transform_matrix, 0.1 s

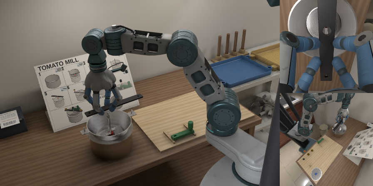R 555 250 207, 0 0 -100, -56 83 0, 36, tips 0 -27 156, 28 0 156, 0 28 156, -28 0 156. Camera -303 773 861, 66 -54 -52, -66 -75 -6
matrix: -0.831 -0.556 -0.004 0.555 -0.556 0.831 -0.005 0.250 0.006 -0.001 -1.000 0.207; gripper: 0.036; thumb: 0.000 -0.027 0.156; index: 0.028 0.000 0.156; middle: 0.000 0.028 0.156; ring: -0.028 0.000 0.156

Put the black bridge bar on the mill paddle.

matrix: -0.830 -0.558 0.003 0.567 -0.558 0.830 -0.001 0.274 -0.002 -0.002 -1.000 0.192; gripper: 0.021; thumb: 0.000 -0.015 0.151; index: 0.008 0.000 0.147; middle: 0.000 0.009 0.147; ring: -0.008 0.000 0.147
